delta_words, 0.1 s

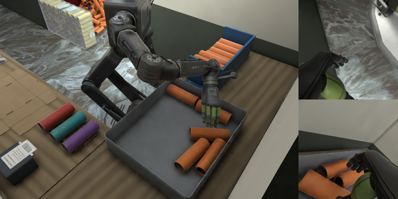R 261 763 633, -1 93 -36, -8 -36 -93, 71, tips 15 4 124, 21 89 125, 4 90 125, -12 90 122, -28 92 108. L -11 1330 1525, -63 72 30, -74 -67 8, 96, tips 15 12 123, 21 -106 124, 4 -106 125, -13 -107 122, -28 -104 102. Base. Camera 1685, -1 71 70, 100 1 0

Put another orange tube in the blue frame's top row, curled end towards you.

R right 1 down 12 near 1 tipaway 2 open 1i500500500m500500500r500500500l500500500 L right 0 tipaway 0t500500500 B500500500
